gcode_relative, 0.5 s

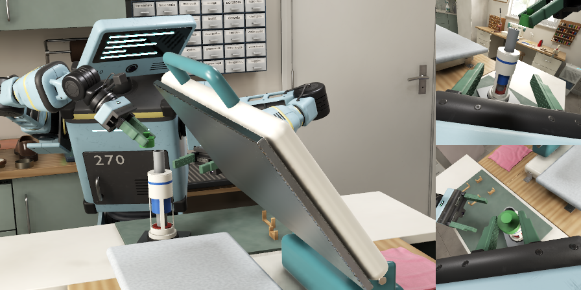R 597 135 272, 19 74 -64, 97 -25 0, 35. L 521 232 183, 77 -63 -6, -63 -77 0, 82. Camera 2248 370 622, -98 -4 -22, -3 100 -3

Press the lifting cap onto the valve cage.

T1 G91 G1 X6.4 Y23.6 Z-1.8 A0.0 B0.0 C0.0 S0.3
T2 G91 G1 X0.0 Y0.1 Z0.0
